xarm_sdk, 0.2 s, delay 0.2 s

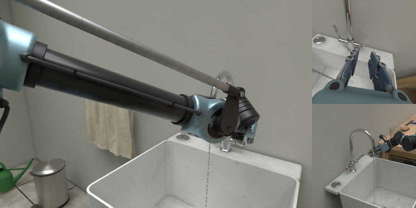R 926 367 1001, 50 67 -55, 78 -63 -6, 36. Camera 536 -263 1293, 12 96 -25, 99 -13 -1
arm.set_servo_cartesian([926.5, 367.3, 1001.4, -173.4, -56.1, 45.6])
arm.set_gripper_position(254)

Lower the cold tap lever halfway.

arm.set_servo_cartesian([908.6, 300.6, 1029.0, -179.8, -45.8, 56.9])
arm.set_gripper_position(538)
